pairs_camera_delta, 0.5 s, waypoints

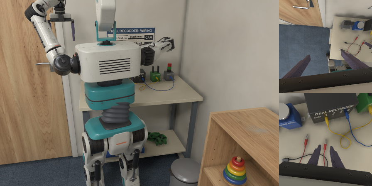R -85 -93 1739, 3 78 63, 98 9 -16, 36. L -518 -363 1477, -2 91 41, 90 -16 40, 128. Base. Camera 701, 2 -91 -41

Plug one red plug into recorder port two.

R: position x=-1 y=+55 z=+25 rotation rx=-0.2 ry=-0.1 rz=+0.0 | L: position x=+0 y=+0 z=+0 | base forward=+0 left=+0 turn_left=+0.0
